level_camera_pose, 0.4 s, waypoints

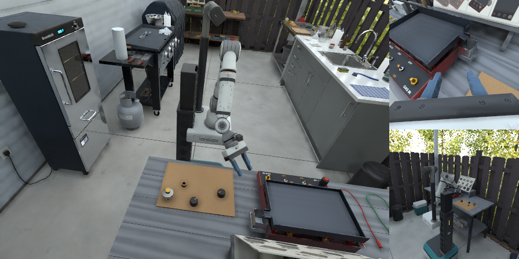R 274 707 597, 48 59 -65, -82 5 -57, 51. Base. Camera 1726, 4 63 78, 100 -7 0
R568677399548559435418505443051 B500500500

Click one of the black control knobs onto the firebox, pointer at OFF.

R546703398522571433405500469051
